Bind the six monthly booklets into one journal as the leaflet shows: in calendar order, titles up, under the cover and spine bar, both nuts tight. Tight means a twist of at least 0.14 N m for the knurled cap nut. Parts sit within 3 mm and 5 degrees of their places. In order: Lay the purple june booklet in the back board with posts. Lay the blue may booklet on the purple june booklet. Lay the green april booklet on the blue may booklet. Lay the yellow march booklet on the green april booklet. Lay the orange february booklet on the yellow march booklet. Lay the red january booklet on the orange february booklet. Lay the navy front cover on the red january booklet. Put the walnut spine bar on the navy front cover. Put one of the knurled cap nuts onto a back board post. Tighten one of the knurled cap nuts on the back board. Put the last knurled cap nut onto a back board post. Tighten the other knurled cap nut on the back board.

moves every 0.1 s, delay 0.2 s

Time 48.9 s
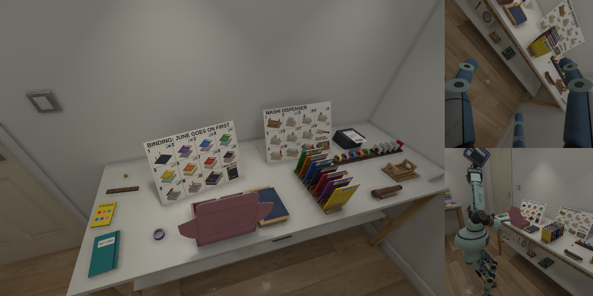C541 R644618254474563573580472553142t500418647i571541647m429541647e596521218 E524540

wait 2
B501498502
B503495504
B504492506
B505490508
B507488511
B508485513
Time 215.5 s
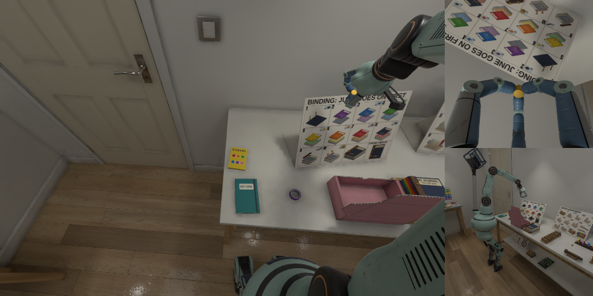C556 R610599366517587547402516506013t500485632i512507632m488507632e566510264 E500556

R551507469492497494500i495495496
R551510469491498495500
R550514471490497497500
R549518472489497499500
R547521473488497501500
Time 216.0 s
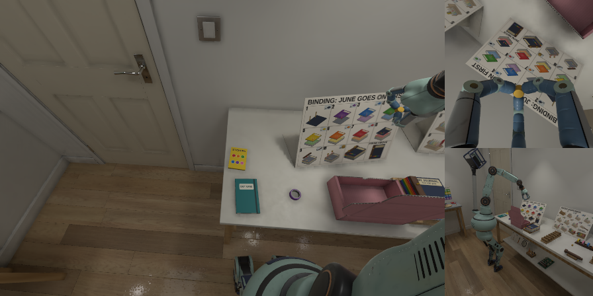C556 R639601348525589538404528498013t500485632i513507632m488507632e571511263 E500556

R546525473488497502500
R543530475489497503500
R542534476489496504500
R538537478490496506500
R534541480490497507500
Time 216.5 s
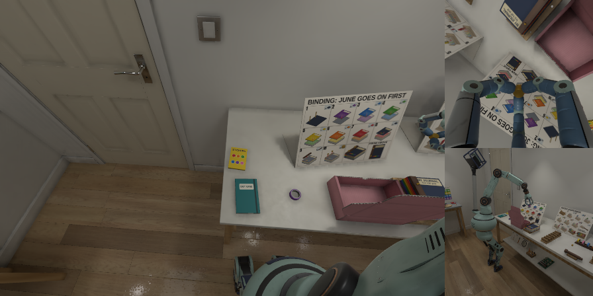C556 R664614332520596520404523486013t500485632i513506632m488507632e589518271 E500556

R531546482491497507500
R526550485493497507500
R521554488494497506500
R516553491496498504500
R510542494497499503500
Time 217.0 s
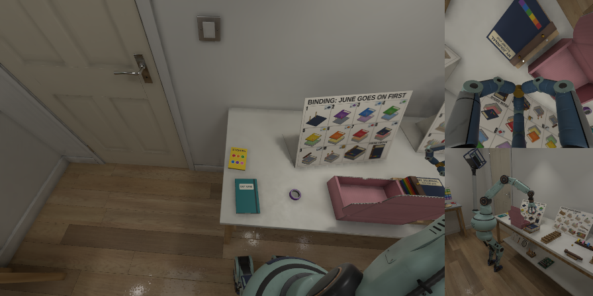C556 R682638321505600504403506477013t500485632i513506632m488507632e612536279 E500556

R505526497
R501511499
R499504500
hold
Ri494497496
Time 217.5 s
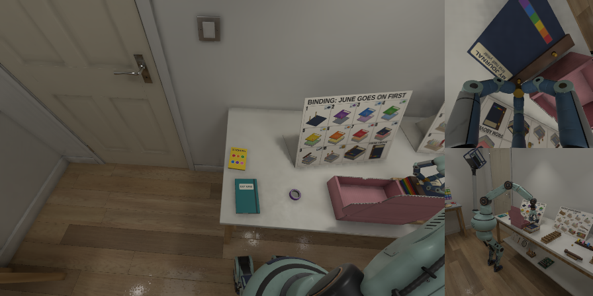C556 R687657318500600499403500475013t500485632i513506632m488507632e621549282 E500556

hold
hold
hold
R500505500
R500511500
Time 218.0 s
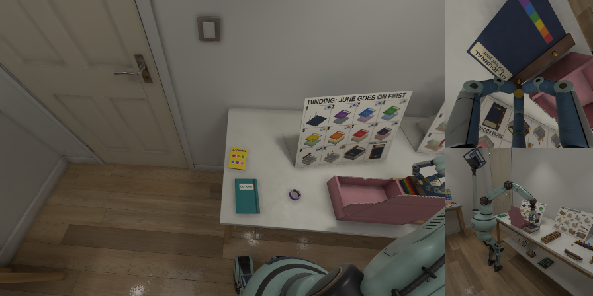C556 R687657318500600499403500475013t500485632i513507632m488507632e621549282 E500556

R500512500
R500509500
R500506500
R501504500
R501503500
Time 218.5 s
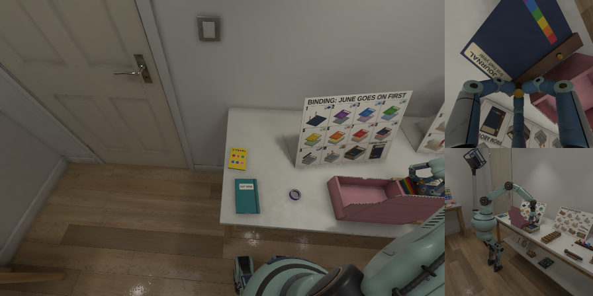C556 R687661318500600499403500475013t500485632i513507632m488507632e622551283 E500556

R500502500
R500502500
R500502500
hold
Rm505496496
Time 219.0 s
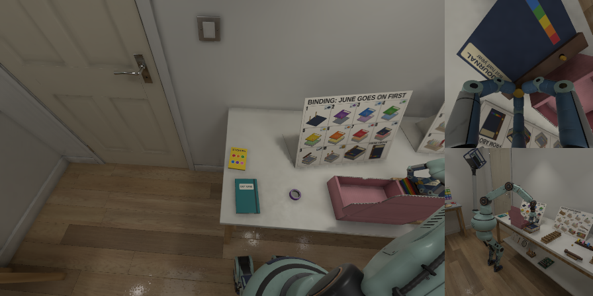C556 R687663318500600499403500475013t500485632i513507632m488507632e623553283 E500556

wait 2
R500501500500507500500
R500501500500518500500t500505497i493496496m506496496
R500500500500533500500
R501500500500547500500
R501501500500553500500
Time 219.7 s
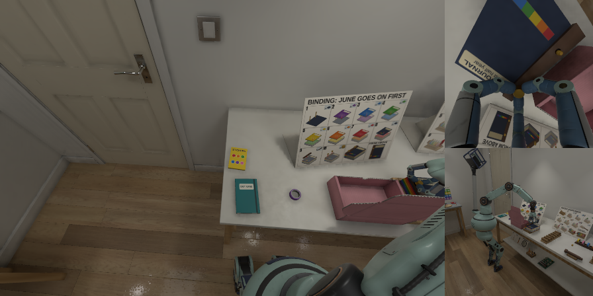C556 R687663318501600499400501494012t500485631i513507632m488506632e623553283 E500556

R501501500500555500500
R501500500500555500500
R501500499500557500500
R501501499501556500500
R500501499501555500500
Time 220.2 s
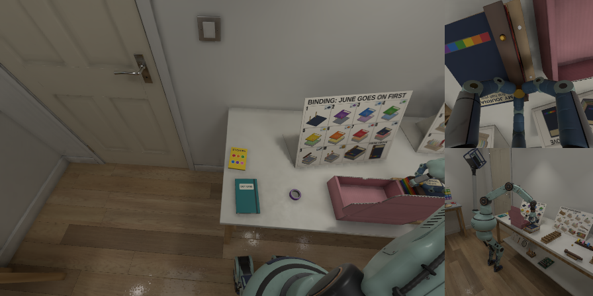C556 R687663318501600499434501575012t500486631i513507632m488507632e623553283 E500556

R500500499500556500500
R501501499500555500500
R500501499500555500500
R500500499500555500500
R500501499500556500500
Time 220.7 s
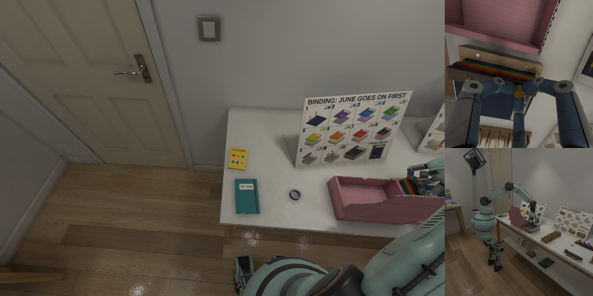C556 R687663318501600499542501591012t500486631i513507632m488507632e623553283 E500556

R500501499500556500500
R500501499500556500500
R500501499501555500500t500504498i492495495
R499501499501554500500
R499501499500556500500
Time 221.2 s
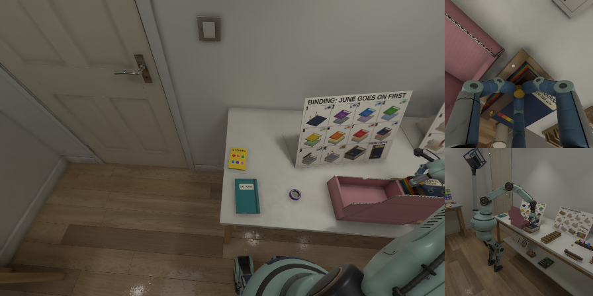C556 R687664318500600499600500507012t500486631i513507632m488507632e623553283 E500556

R499501499500556500500
R499501499500556500500
R499501500500556500500
R499501500500555500500
R499501500500555500500
